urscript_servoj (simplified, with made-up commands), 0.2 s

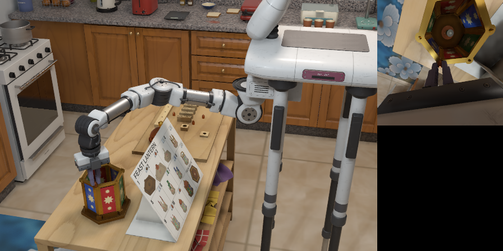R joints -12 105 -98 60 -73 91 118, 720 438 188, 0 -1 -100, -73 -68 0, 11. Torso joints 669. Base. Camera 53 1685 1181, 22 -84 -49, -97 -24 -2
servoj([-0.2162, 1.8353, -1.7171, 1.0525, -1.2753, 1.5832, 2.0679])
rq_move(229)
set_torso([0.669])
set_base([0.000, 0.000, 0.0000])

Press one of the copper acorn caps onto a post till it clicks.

servoj([-0.2152, 1.8315, -1.7191, 1.0557, -1.2776, 1.5786, 2.0694])
rq_move(255)
set_base([0.000, 0.000, 0.0001])
